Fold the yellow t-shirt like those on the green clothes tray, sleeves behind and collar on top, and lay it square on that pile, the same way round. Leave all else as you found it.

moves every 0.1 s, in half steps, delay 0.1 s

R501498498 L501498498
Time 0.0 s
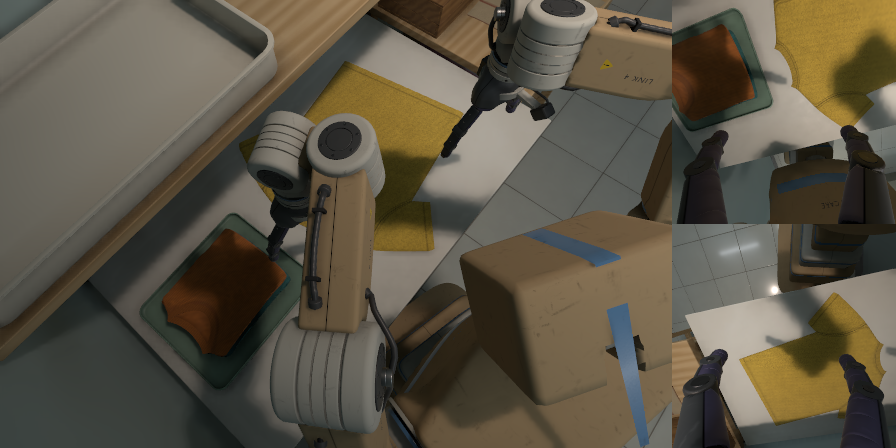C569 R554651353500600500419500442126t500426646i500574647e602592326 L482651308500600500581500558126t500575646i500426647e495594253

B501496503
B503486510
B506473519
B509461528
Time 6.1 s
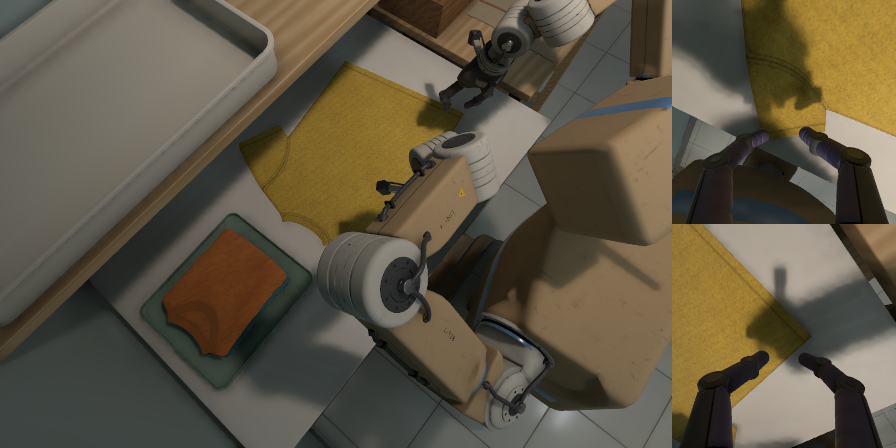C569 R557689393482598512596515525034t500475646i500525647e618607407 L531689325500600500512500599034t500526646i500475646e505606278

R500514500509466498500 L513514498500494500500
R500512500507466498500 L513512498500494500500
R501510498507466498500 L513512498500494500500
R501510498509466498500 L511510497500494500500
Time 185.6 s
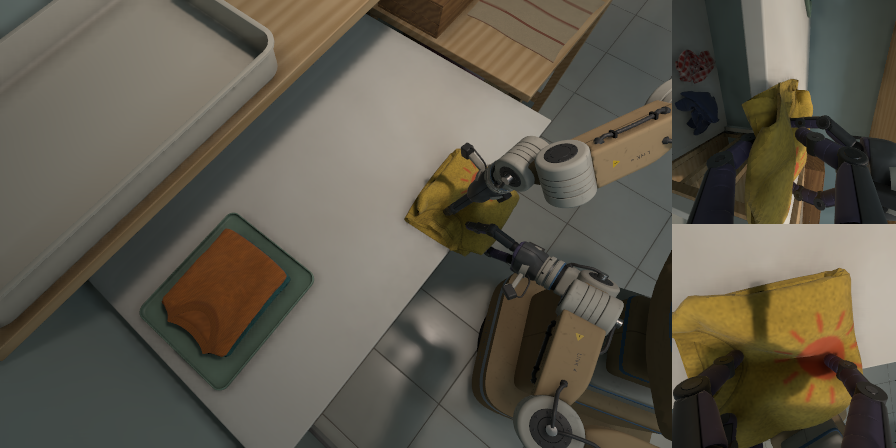C569 R560701343488597521580496559094t500444646i500555647e621628340 L559701323426527561478404516024t500521645i500481646e573677234

L502500501t500495499i500508498
Lt500485494i500521491
Rt500501500 L504500499t500473486i500537477
L504500499t500472484i500538474
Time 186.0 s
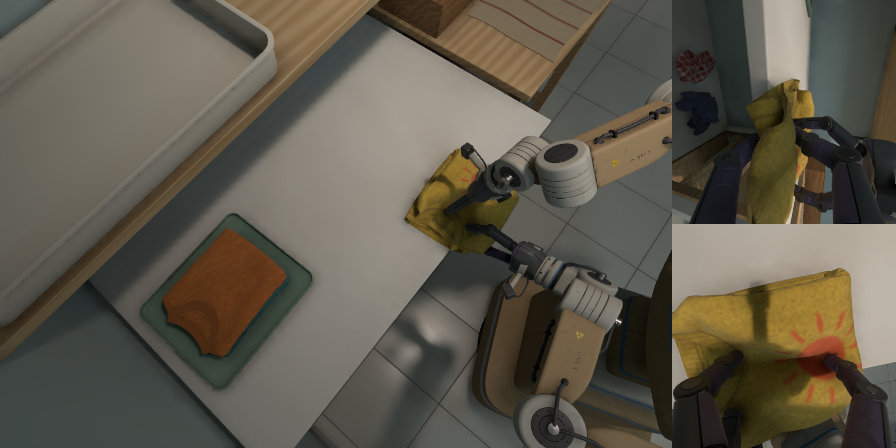C569 R560701343488597521580496559094t500445646i500555647e621628340 L559702323426527561478404516002t500511643i500493642e572676235

L504502499t500476487i500533478
Rt500499500 L504502499t500475486i500534477
Rt500499500 L503502497t500474484i500536474
L503502497t500473484i500537474
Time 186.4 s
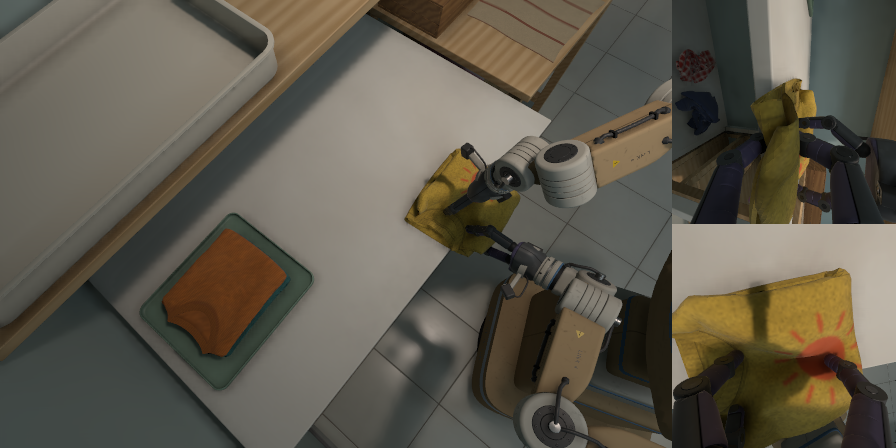C569 R560701343488597521580496559094t500445646i500555647e621628340 L559703323426527561478404516001t500510643i500493642e572675235

L505502497i500537473
L504502499
hold
hold
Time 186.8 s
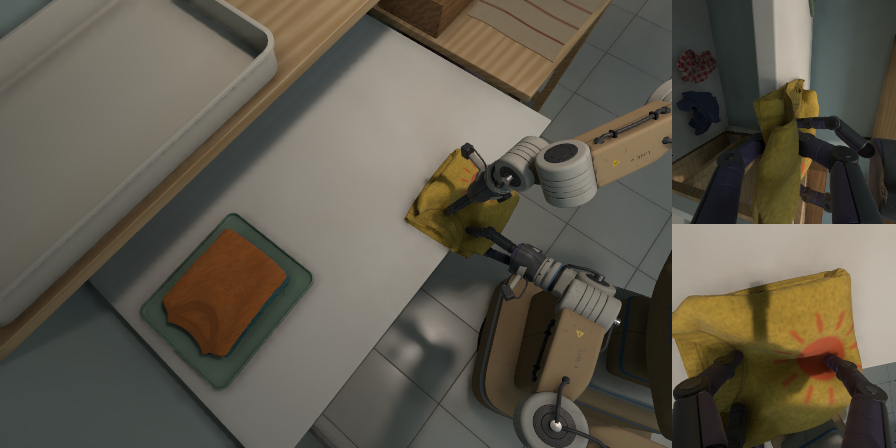C569 R560701343488597521580496559094t500444646i500555647e621628340 L559704323426527561478404516001t500510643i500493643e572674235

hold
hold
hold
Rt500501500
hold
hold
hold
Rt500499500
hold
hold
hold
hold
hold
hold
hold
hold
hold
hold
Rt500500501
hold
hold
hold
hold
Rt500500499
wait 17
Rt500500501
hold
hold
hold
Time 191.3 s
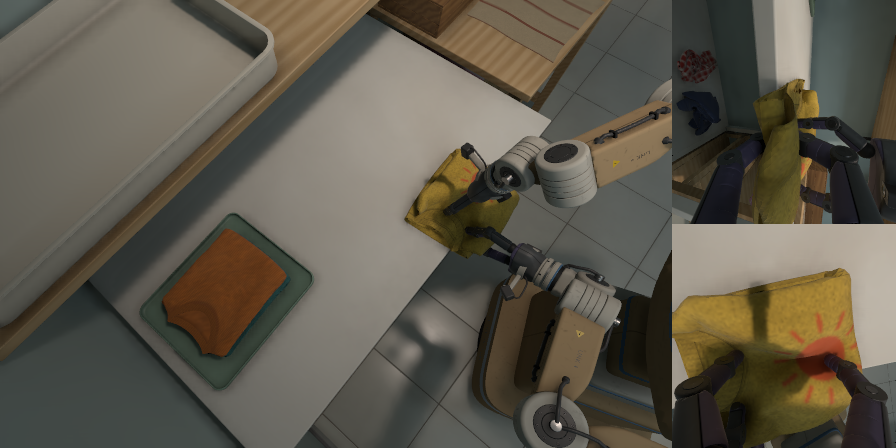C569 R560701343488597521580497559094t500445646i500555647e621628340 L559704323426527561478404516001t500510643i500493643e572674235

hold
hold
Rt500499499
hold
hold
hold
hold
hold
hold
hold
Rt500500501
hold
hold
hold
hold
Rt500500499
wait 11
Rt500501501
hold
hold
hold
hold
hold
hold
hold
Rt500500499
hold
hold
hold
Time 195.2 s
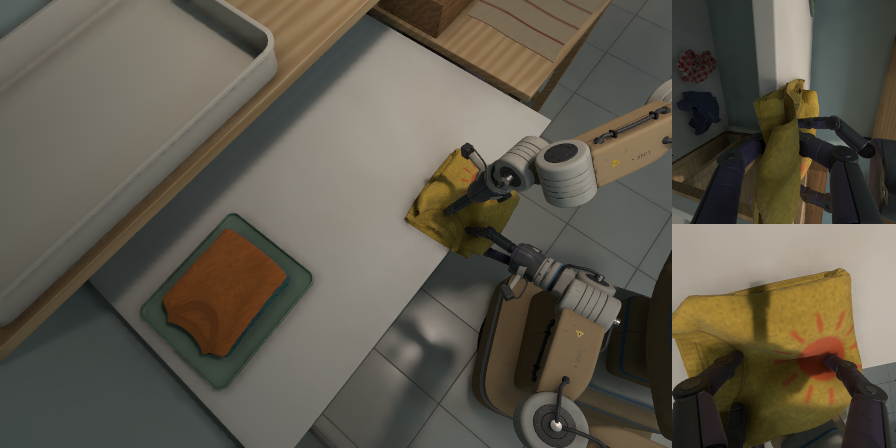C569 R560701343488597521580497559094t500445646i500555647e621628340 L559704323426528561478404516001t500510643i500493642e572674235

hold
Rt500500501
hold
hold
Li500537473
hold
hold
hold
hold
hold
hold
hold
hold
hold
Rt500500499
hold
hold
hold
hold
hold
Rt500500501
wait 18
Rt500500499
hold
hold
R506492502503498505500
R508484502505498512500
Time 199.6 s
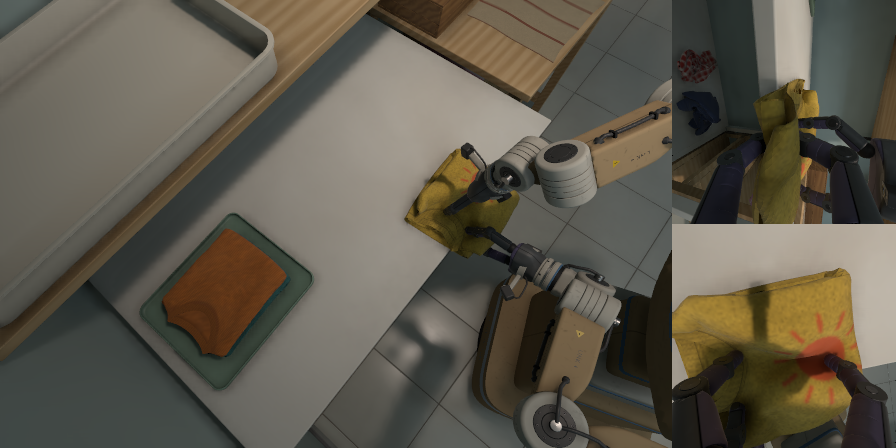C569 R560701343488597522580497560094t500444645i500555647e622627341 L559704323426528561478404516001t500510643i500493642e572674235

R508474500506496514500t500500501e518468524 L504496499
R509470498509492513500e521466514
R510468501510488509500
R512468503510486507500
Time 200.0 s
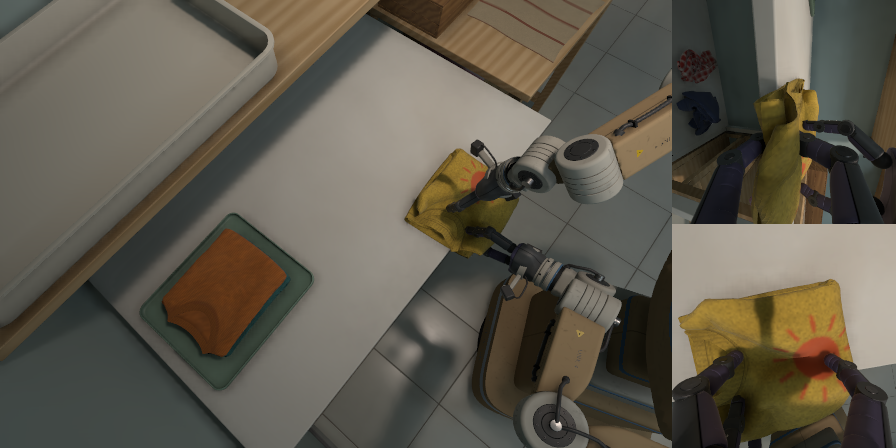C569 R561696344478594526577500563094t500444646i500555647e627619346 L560704323426527561478404516001t500510643i500493642e572674235

R512474503510486507500
R512482503508488509500
R510486503506490508500
R509488505504492507500
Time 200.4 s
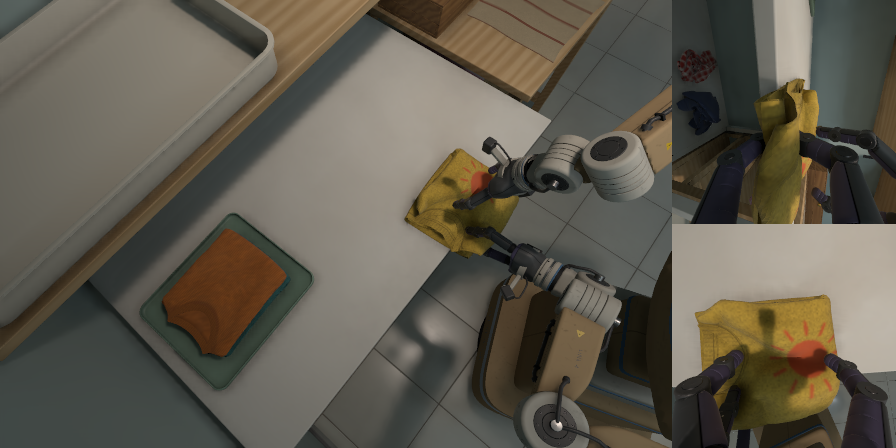C569 R562691345470590530571500571094t500444646i500555647e630615349 L560704323426527561478404516001t500510643i500493642e572674235

R509488505502496507500
R509486505500500508500t500501500i500498500
R509488505495502509500i500499500
R509488505493504510500i500498500
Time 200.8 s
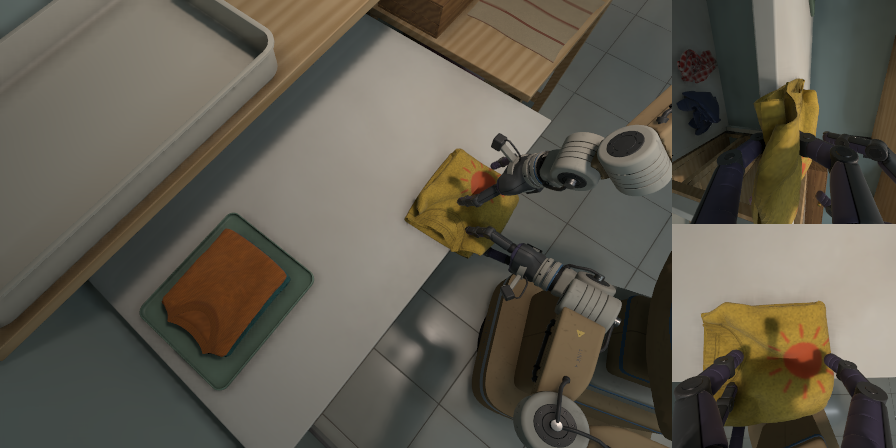C569 R563689346463588530569504572093t500445646i500555647e633613354 L560704323426527561478404516001t500510643i500493642e572674235

R509488505493506510500i500499500
R509488505491510510500i500498500
R509488507487512509500i500500501
R509490507485514510500i500499500
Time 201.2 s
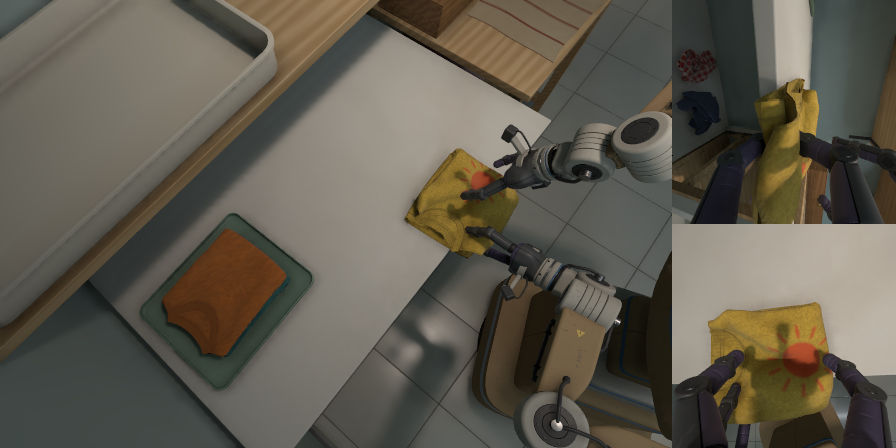C569 R565687347458587527572514568091t500445646i500553647e636612360 L560704323426527561478404516001t500510643i500493642e572674235

R509490507482518512500t500501500i500501500
R509490507480520511500
R509490507480520511500t500505500i500494500
R509492507478522510500t500500499i500499500
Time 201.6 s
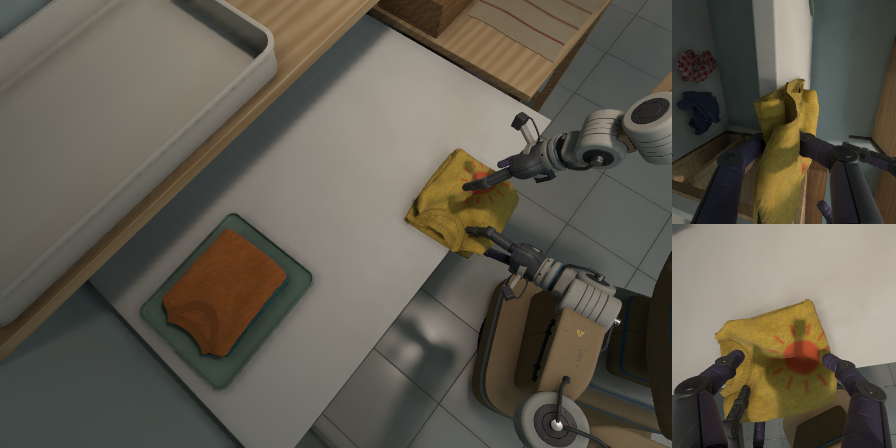C569 R566685349454586521579529555091t500446646i500553647e639612367 L560704323426528561478404516001t500510643i500493642e572674235

R509492507476524512500t500505500i500493500
R509492507476524512500t500499500i500499500
R509492507476524512500t500500501i500501500
R507494506476524512500t500499500i500502500
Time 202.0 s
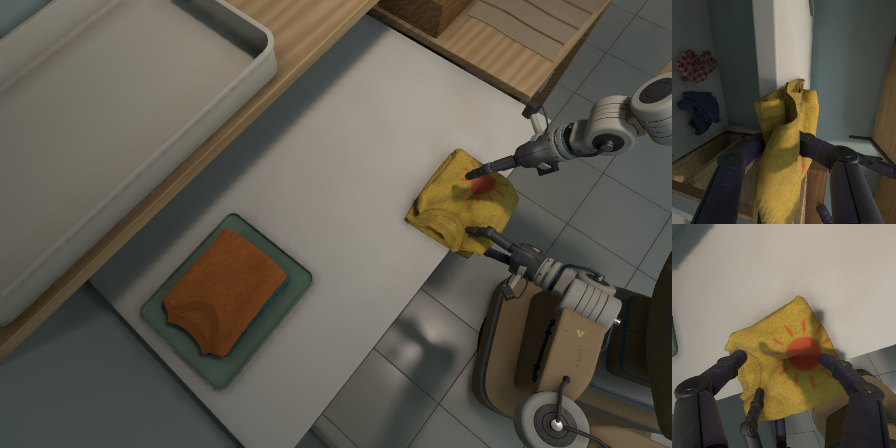C569 R568684350450585514583544534083t500449646i500549647e643614375 L560704323426528561478404516001t500510643i500493642e572674235

R507494506476526512500
R505494505474526511500t500501500i500499500
R507494506476524512500t500501500i500499500
R507494506476524512500t500502500
